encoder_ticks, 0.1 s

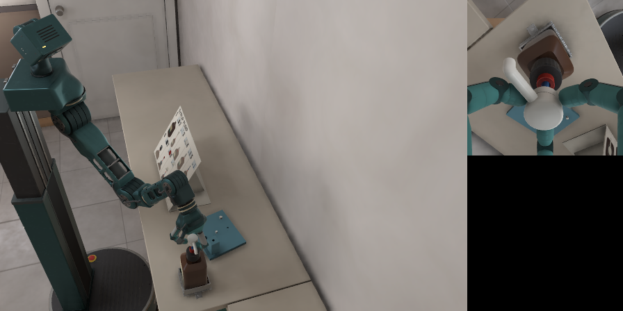R joints 40 41 96 -8 -98 -170, 471 -348 242, 1 0 -100, -59 81 0, 33, tips 0 -26 137, 21 12 137, -21 12 137. Torso joints 704. Base. Camera 463 -1207 1377, 12 75 -66, 99 -13 3
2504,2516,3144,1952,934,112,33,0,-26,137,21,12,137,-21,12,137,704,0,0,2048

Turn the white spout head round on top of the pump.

2504,2516,3144,1951,933,113,18,0,-26,136,20,11,136,-19,10,137,704,0,0,2048
